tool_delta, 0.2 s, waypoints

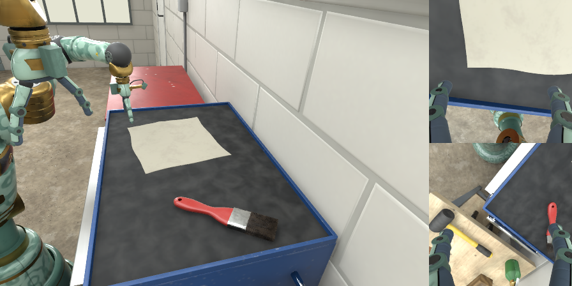R -200 169 312, 0 100 0, 49 0 87, 83, tips 0 -50 96, 0 49 97. L -243 359 728, 5 100 -8, 43 -9 -90, 83, tips 0 50 96, 0 -49 97. Camera 425, 2 52 85, 100 -4 0

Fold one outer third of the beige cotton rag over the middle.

R500500500500500500500 L505488499509503503500
